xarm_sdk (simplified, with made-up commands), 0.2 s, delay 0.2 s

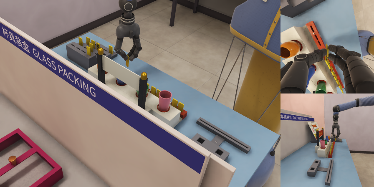R 666 -326 132, -2 2 -100, -98 20 3, 0, tips 0 -11 176, 15 12 177, -15 11 178. Base. Camera 1329 681 942, -45 -61 -65, -83 56 6
arm.set_servo_cartesian([665.7, -325.9, 131.6, 178.5, 1.0, -101.7])
arm.set_gripper_position(0)
arm.move_thumb(0.0, -10.9, 175.9)
arm.move_index(15.2, 11.5, 177.5)
arm.move_middle(-15.2, 11.4, 177.6)
base.move(0.0, 0.0, 0.0)

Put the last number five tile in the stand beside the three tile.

arm.set_servo_cartesian([684.8, -287.0, 106.7, 178.7, -0.2, -77.0])
arm.move_thumb(0.0, -2.4, 171.8)
arm.move_index(15.2, 6.4, 175.2)
arm.move_middle(-15.2, 6.0, 175.1)
